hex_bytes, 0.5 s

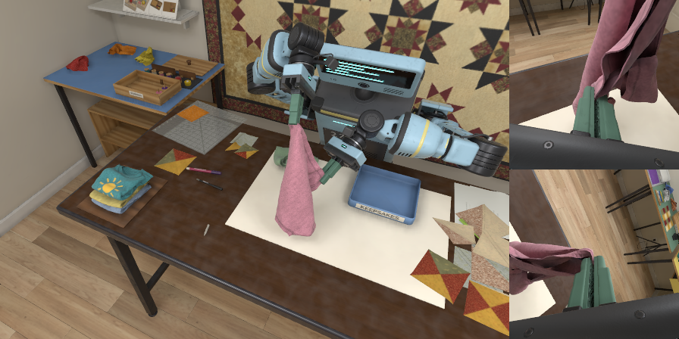R 91 460 676, -16 65 -75, -45 -72 -53, 3. L 187 665 683, -66 53 -53, -55 13 82, 3. Base. Camera 900, -1 68 74, 100 1 0

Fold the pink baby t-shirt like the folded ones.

63F84B8867A27F379DF2594D6687847E47DEB17FFF800800800
